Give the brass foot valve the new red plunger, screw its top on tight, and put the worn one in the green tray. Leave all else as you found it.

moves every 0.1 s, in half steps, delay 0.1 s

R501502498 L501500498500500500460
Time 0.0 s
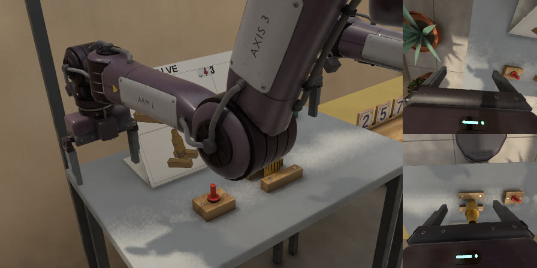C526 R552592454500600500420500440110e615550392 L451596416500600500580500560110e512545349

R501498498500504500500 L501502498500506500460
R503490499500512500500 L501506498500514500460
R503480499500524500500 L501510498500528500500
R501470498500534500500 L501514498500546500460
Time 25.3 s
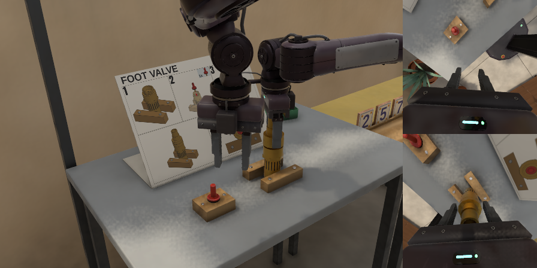C526 R542609466500600500510500599062e621549455 L512592408500600500596500472040e506499339

R503502499500512500460
hold
R502502501500500500460
R501502498500498500460
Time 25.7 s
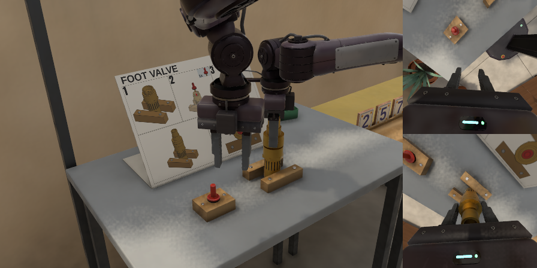C526 R542609466500600500521500598050e621549455 L512592408500600500596500472040e506499339

R501502498500498500490
R501502498500500500490
R501502498500500500490
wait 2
R501502498500474500500
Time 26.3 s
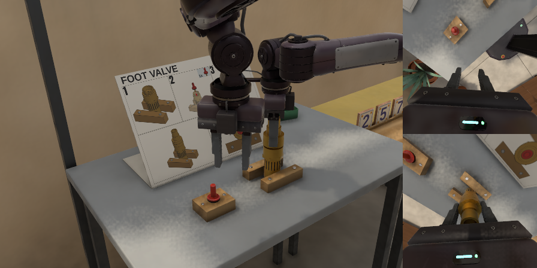C526 R542609466500600500521500598050e621549455 L512592408500600500596500472040e506499339

R501502498500446500500
R501502498500418500500
R501502498500394500500
R501502498500384500500
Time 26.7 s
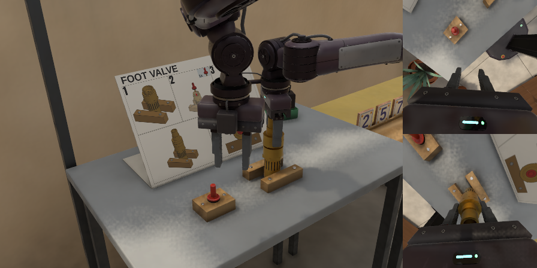C526 R542609466500600500472500596050e625549456 L512592408500600500596500472040e506499339

R501502498500384500500
R501502498500384500500
R501502498500384500500
R501502498500386500500
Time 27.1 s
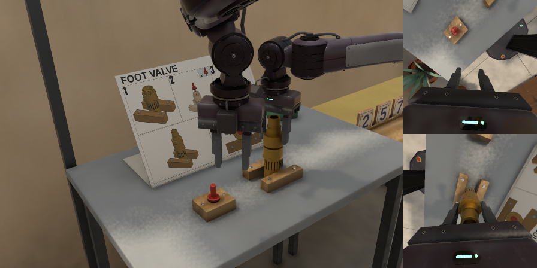C526 R542609467500600500412500548050e629550457 L512592408500600500596500472040e506499339

R501500498500386500500
R503500499500384500500
R503500497500384500500
R503500497500384500500
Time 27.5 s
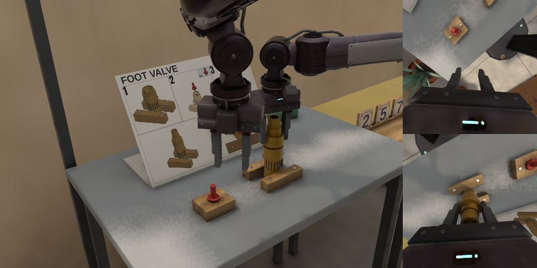C526 R542609467500600500413500451050e632550457 L512592408500600500596500472040e506499339

R503500497500384500500
R503500497500386500500
R503500499500386500500
R503500499500384500500
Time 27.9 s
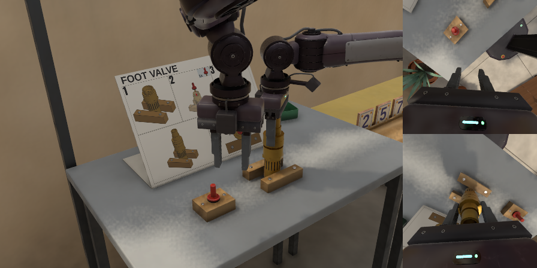C526 R542609466500600500473500404050e632550457 L512592408500600500596500472040e506499339

R503500499500386500500
R503500499500386500500
R503500499500384500500
R503500499500384500500
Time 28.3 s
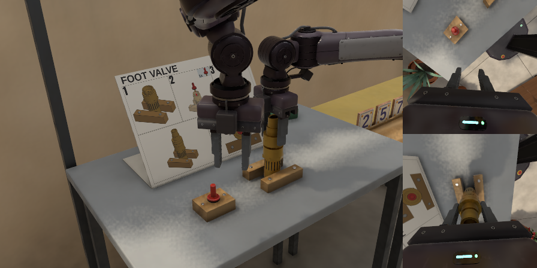C526 R542609466500600500558500419050e629550457 L512592408500600500596500472040e506499339

R503500499500386500500e469498510
R503500499500386500500
R503500499500384500500
R503500499500384500500e485498504
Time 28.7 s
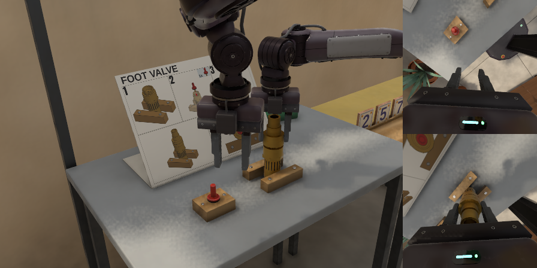C526 R542609466500600500600500495050e624549459 L512592408500600500596500472040e506499339

R502500501500384500500e496500498
R502500501500384500500e497500497
R502500501500390500500e499500497
R503500499500412500500e497500497
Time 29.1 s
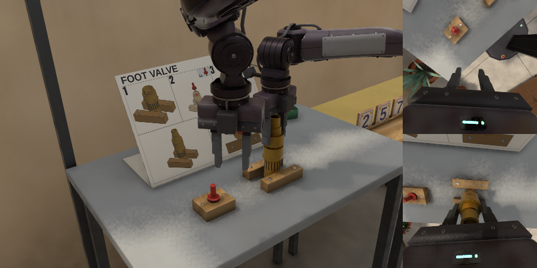C526 R542609466500600500557500582050e622549460 L512592408500600500596500472040e506499339

R503500499500438500512e497500497
R501500498500466500500
R501500498500488500500
hold
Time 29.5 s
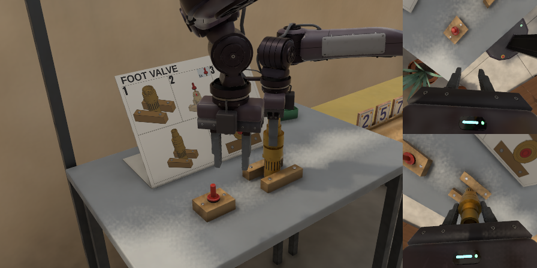C526 R542609466500600500521500598051e621549460 L512592408500600500596500472040e506499339

hold
R502502501
hold
hold
hold
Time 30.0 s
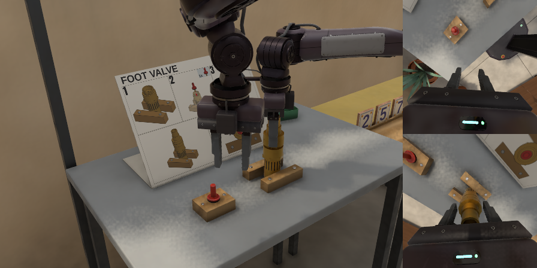C526 R542608466500600500520500598062e621549460 L512592408500600500596500472040e506499339

R503502499500524500500
R503502499500554500500
R503502499500582500500
R503502499500604500500
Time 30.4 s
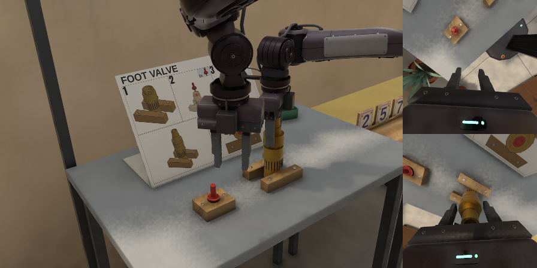C526 R542609466501600500556500583062e624549458 L512592408500600500596500472040e506499339

R502500501502614501500
R502502501502616501500
R502502501502614501500
R503502499500614500500
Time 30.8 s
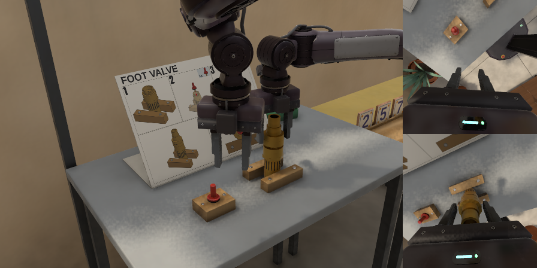C526 R542609466500600500598500519062e627549457 L512592408500600500596500472040e506499339

R503500499500614500500
R503502499502614501500
R502502501502616501500
R502502501500616500500
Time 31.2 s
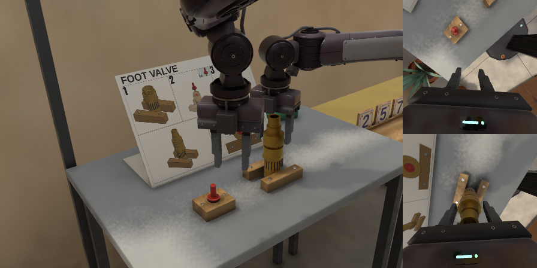C526 R542609466500600500577500436062e631550456 L512592408500600500596500472040e506499339

R503502499500614500500
R501500498502614501500
R502500501502614501500
R502500501500614500500
